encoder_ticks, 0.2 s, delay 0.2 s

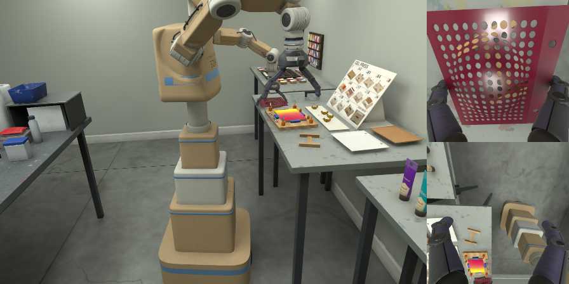R joints 142 43 -141 89 -81 35 -64, 393 -430 1129, -1 0 -100, -99 -12 1, 126, tips 0 -87 138, 0 87 138. L joints 84 50 -121 65 -55 10 116, 403 490 822, 0 0 -100, -99 -12 0, 126, tips 0 94 134, 0 -93 135. Torso joints 559. Base. Camera 251 -1444 1412, -11 91 -40, 99 10 -6
3662,2535,448,3058,1130,2447,1316,126,0,-87,138,0,87,138,3004,2615,675,2789,1418,2162,3373,126,0,94,134,0,-93,135,559,0,0,2048

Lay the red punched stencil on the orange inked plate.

3660,2533,448,3056,1130,2448,1315,126,0,-88,138,0,87,138,3004,2613,674,2786,1418,2164,3372,126,0,43,149,0,-21,147,559,0,0,2048
